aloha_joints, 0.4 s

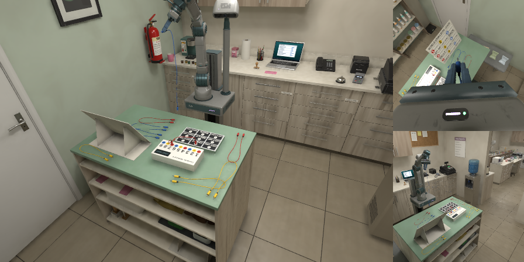R joints -19 -6 -7 59 -37 103 -132, 400 -67 690, 39 -51 -77, -79 -61 0, 11. Torso joints 570. Base. Camera 1626 830 996, -70 -41 -58, -47 88 -6
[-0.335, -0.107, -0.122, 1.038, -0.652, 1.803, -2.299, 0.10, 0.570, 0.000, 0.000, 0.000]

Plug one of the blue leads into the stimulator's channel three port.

[-0.335, -0.106, -0.122, 1.038, -0.652, 1.803, -2.299, 0.00, 0.570, 0.000, 0.000, 0.000]
